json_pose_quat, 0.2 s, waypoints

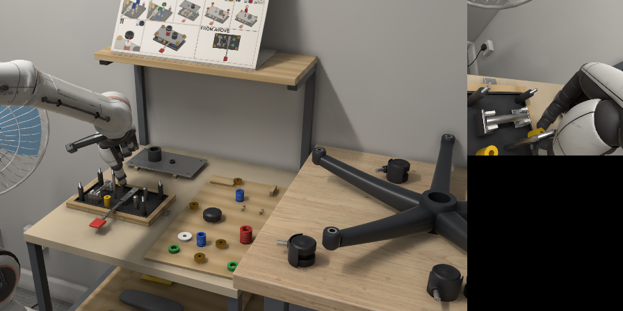R 597 76 62, 23 -8 -97, 64 76 9, 3, tips 22 48 176, 23 81 178, 9 64 89, -14 61 79, -31 59 72. Base. Camera -494 -786 785, 81 39 -44, 43 -90 1
{"arm": {"position": [0.597, 0.076, 0.062], "rotation": [0.122, 0.345, 0.931, 0.003], "gripper": 0.003, "thumb": [0.022, 0.048, 0.176], "index": [0.023, 0.081, 0.178], "middle": [0.009, 0.064, 0.089], "ring": [-0.014, 0.061, 0.079], "little": [-0.031, 0.059, 0.072]}, "base": [0.000, 0.000, 0.000]}

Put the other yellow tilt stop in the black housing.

{"arm": {"position": [0.597, 0.072, 0.057], "gripper": 0.000, "thumb": [0.024, 0.062, 0.172], "index": [0.024, 0.069, 0.175], "middle": [0.009, 0.064, 0.090], "ring": [-0.014, 0.062, 0.079]}, "base": [0.000, 0.000, -0.001]}
